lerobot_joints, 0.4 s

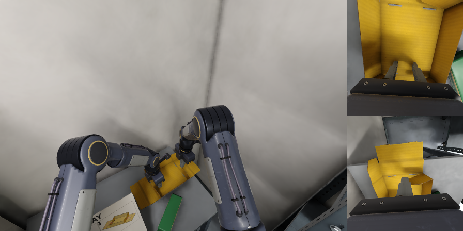R joints -13 57 -27 84 12 44 -120, 532 -194 58, -4 11 -99, -94 -34 0, 0. L joints -22 70 3 82 -30 36 -22, 495 -49 14, 4 -10 -99, -94 -34 0, 40. Torso joints 463. Base. Camera 55 -22 795, 76 -20 -62, -25 -97 0
{"right_j1.pos": -13.5, "right_j2.pos": 56.9, "right_j3.pos": -26.8, "right_j4.pos": 84.4, "right_j5.pos": 11.9, "right_j6.pos": 44.1, "right_j7.pos": -120.3, "right_grip.pos": 0, "left_j1.pos": -21.8, "left_j2.pos": 69.5, "left_j3.pos": 2.8, "left_j4.pos": 82.2, "left_j5.pos": -29.7, "left_j6.pos": 35.6, "left_j7.pos": -22.2, "left_grip.pos": 36, "t1.pos": 463.4, "forward.pos": 0.0, "left.pos": 0.0, "turn_left.pos": 0.0}

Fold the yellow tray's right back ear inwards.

{"right_j1.pos": -9.7, "right_j2.pos": 66.0, "right_j3.pos": -27.1, "right_j4.pos": 59.5, "right_j5.pos": 12.5, "right_j6.pos": 59.3, "right_j7.pos": -118.4, "right_grip.pos": 0, "left_j1.pos": -21.6, "left_j2.pos": 70.8, "left_j3.pos": 2.4, "left_j4.pos": 82.2, "left_j5.pos": -29.9, "left_j6.pos": 34.1, "left_j7.pos": -21.9, "left_grip.pos": 36, "t1.pos": 461.6, "forward.pos": 0.0, "left.pos": -0.1, "turn_left.pos": 0.0}
